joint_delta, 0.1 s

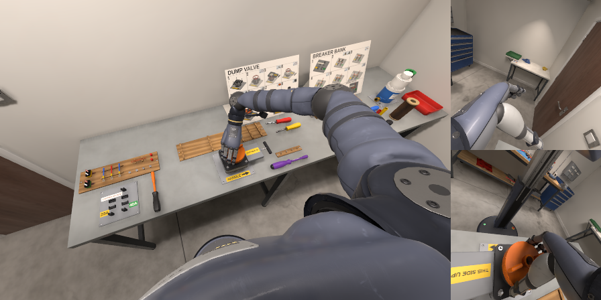R joints 68 37 -98 69 115 -80 -120, 468 -215 976, 0 0 -100, -81 58 0, 94, tips 15 -8 124, 21 100 126, 4 100 126, -13 95 122, -27 95 107. L joints -1 139 22 138 -97 103 14, 398 404 1463, 74 40 -54, 48 -88 0, 96, tips 15 12 123, 21 -106 124, 4 -106 125, -13 -107 122, -28 -104 102. Torso joints 917. Base. Head -22 57. Camera 114 -26 1614, 50 -21 -84, -38 -92 0

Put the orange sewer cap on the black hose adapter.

R477576519577529647688484t499528503i498484503m500490500r501497500l499501499 L500501501499501500500500 B500500500 E501499
